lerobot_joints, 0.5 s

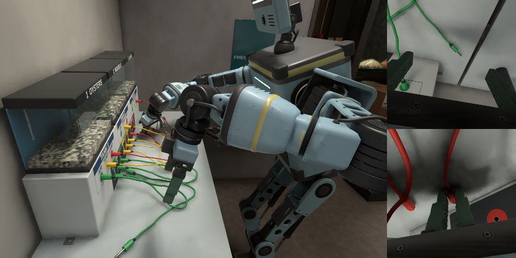R joints 89 30 -79 80 42 -84 84, 639 -238 18, 41 -28 -87, 54 84 -2, 13. L joints 127 74 -98 111 85 -80 38, 494 406 198, 33 1 -94, -1 100 1, 110. Torso joints 456. Base. Camera 478 856 545, -8 -90 -42, -100 7 3
{"right_j1.pos": 88.9, "right_j2.pos": 29.7, "right_j3.pos": -79.2, "right_j4.pos": 79.7, "right_j5.pos": 42.1, "right_j6.pos": -83.6, "right_j7.pos": 83.9, "right_grip.pos": 11, "left_j1.pos": 126.6, "left_j2.pos": 74.1, "left_j3.pos": -98.1, "left_j4.pos": 111.2, "left_j5.pos": 84.5, "left_j6.pos": -80.1, "left_j7.pos": 38.1, "left_grip.pos": 100, "t1.pos": 455.9, "forward.pos": 0.0, "left.pos": 0.0, "turn_left.pos": 0.0}

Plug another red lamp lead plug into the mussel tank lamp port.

{"right_j1.pos": 91.8, "right_j2.pos": 31.6, "right_j3.pos": -76.5, "right_j4.pos": 88.0, "right_j5.pos": 44.9, "right_j6.pos": -90.8, "right_j7.pos": 84.3, "right_grip.pos": 0, "left_j1.pos": 126.6, "left_j2.pos": 74.1, "left_j3.pos": -98.1, "left_j4.pos": 111.2, "left_j5.pos": 84.5, "left_j6.pos": -80.2, "left_j7.pos": 38.1, "left_grip.pos": 100, "t1.pos": 455.9, "forward.pos": 0.0, "left.pos": 0.0, "turn_left.pos": 0.0}
